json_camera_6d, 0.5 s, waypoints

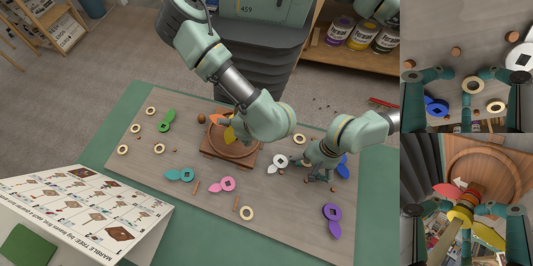R 119 -26 639, -12 -1 99, -63 78 -7, 46, tips 0 -35 135, 21 12 131, -29 17 134. L 368 110 662, 9 46 88, -99 -6 14, 47, tips 0 32 134, 27 -16 133, -27 -16 133. Base. Camera 684, -10 -46 -88
{"right": {"position": [0.119, -0.026, 0.639], "rotation": [0.769, 0.630, 0.103, -0.627, 0.776, -0.067], "gripper": 0.046, "thumb": [0.000, -0.035, 0.135], "index": [0.021, 0.012, 0.131], "middle": [-0.029, 0.017, 0.134]}, "left": {"position": [0.368, 0.110, 0.662], "rotation": [-0.120, 0.886, -0.448, -0.988, -0.064, 0.139], "gripper": 0.047, "thumb": [0.000, 0.032, 0.134], "index": [0.027, -0.016, 0.133], "middle": [-0.027, -0.016, 0.133]}, "base": [0.000, 0.000, 0.000]}

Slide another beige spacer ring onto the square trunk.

{"right": {"position": [0.120, -0.023, 0.641], "rotation": [0.770, 0.630, 0.099, -0.626, 0.776, -0.071], "gripper": 0.053, "thumb": [0.000, -0.040, 0.140], "index": [0.025, 0.014, 0.131], "middle": [-0.033, 0.020, 0.139]}, "left": {"position": [0.368, 0.110, 0.664], "rotation": [-0.120, 0.887, -0.447, -0.988, -0.061, 0.145], "gripper": 0.030, "thumb": [0.000, 0.025, 0.131], "index": [0.016, -0.009, 0.127], "middle": [-0.017, -0.010, 0.128]}, "base": [0.000, 0.000, 0.000]}
